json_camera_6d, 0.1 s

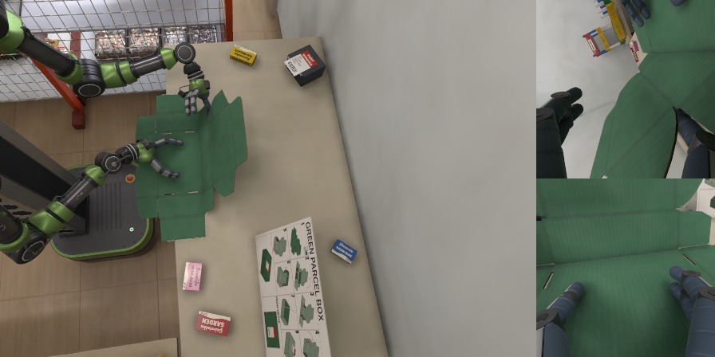R -337 -74 1353, 89 20 42, -3 92 -39, 112, tips 0 -65 146, 12 64 147, -12 65 146. L -236 -218 1297, 13 95 -27, 41 20 89, 110, tips 0 64 145, 12 -63 147, -12 -63 147. Base. Camera 2103, 8 -31 -95
{"right": {"position": [-0.337, -0.074, 1.353], "rotation": [0.462, -0.329, -0.823, -0.029, 0.922, -0.385], "gripper": 0.112, "thumb": [0.000, -0.065, 0.146], "index": [0.012, 0.064, 0.147], "middle": [-0.012, 0.065, 0.146]}, "left": {"position": [-0.236, -0.218, 1.297], "rotation": [-0.902, 0.224, 0.369, 0.412, 0.197, 0.890], "gripper": 0.110, "thumb": [0.000, 0.064, 0.145], "index": [0.012, -0.063, 0.147], "middle": [-0.012, -0.063, 0.147]}, "base": [0.000, 0.000, 0.000]}

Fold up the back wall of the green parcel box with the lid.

{"right": {"position": [-0.337, -0.069, 1.363], "rotation": [0.479, -0.333, -0.812, -0.034, 0.917, -0.397], "gripper": 0.114, "thumb": [0.000, -0.069, 0.145], "index": [0.012, 0.064, 0.147], "middle": [-0.012, 0.060, 0.148]}, "left": {"position": [-0.268, -0.215, 1.295], "rotation": [-0.811, 0.251, 0.528, 0.572, 0.154, 0.806], "gripper": 0.108, "thumb": [0.000, 0.061, 0.146], "index": [0.012, -0.064, 0.147], "middle": [-0.012, -0.064, 0.147]}, "base": [0.000, 0.000, 0.000]}
